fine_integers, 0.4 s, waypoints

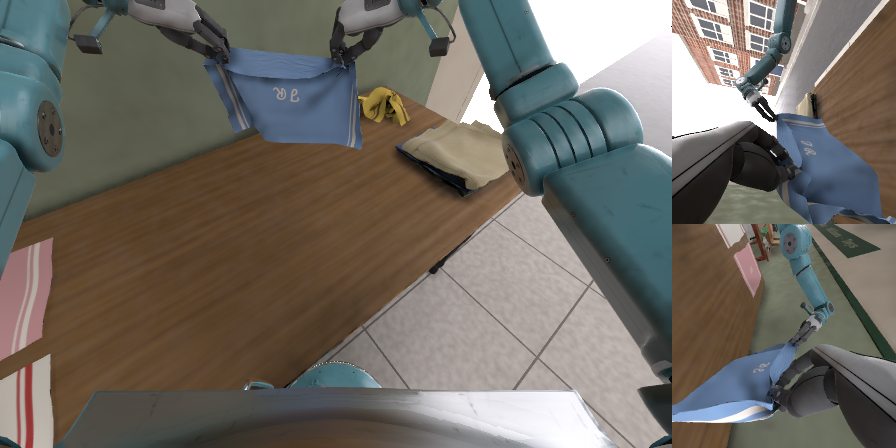R 708 -22 1101, 56 25 -79, -13 97 21, 0, tips 18 49 121, 21 63 124, 4 43 123. L 712 240 1101, 54 -27 -80, 16 96 -22, 0, tips 16 -48 123, 21 -61 124, 4 -55 125. Base. Head 0 55. Camera 170 0 1279, 57 0 -82, 0 -100 0
70815,-2154,110119,-855,25100,3230,0,1811,4917,12110,2108,6268,12446,396,4314,12270,71189,23971,110099,1251,25228,-3445,0,1584,-4838,12253,2104,-6132,12369,398,-5490,12481,0,0,0,-13,9596

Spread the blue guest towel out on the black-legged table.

70817,-2164,110125,-849,25098,3228,0,2014,7474,10534,1966,4217,11576,524,3694,11779,71188,23981,110108,1211,25368,-3405,0,2057,-7871,10301,2012,-4348,11594,485,-4239,11844,26,-21,-4,-13,9593
